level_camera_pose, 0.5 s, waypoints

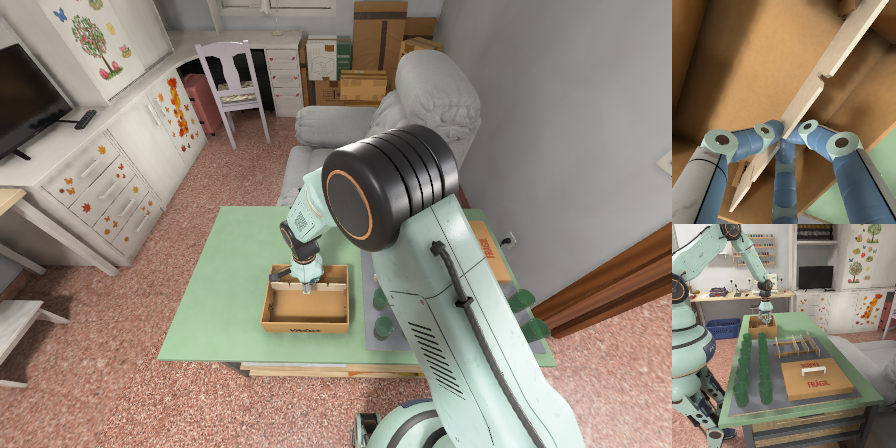R -82 697 342, -1 100 -3, 0 3 100, 0, tips 0 -8 146, 5 5 146, -6 5 146. Base. Camera 1567, 0 77 64, 100 0 0
R479674336499600497500503600000t500500500i500500500m500500500 B500500500

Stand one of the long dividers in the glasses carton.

R479678336500600495500505600006t500515491i483489487m517489488
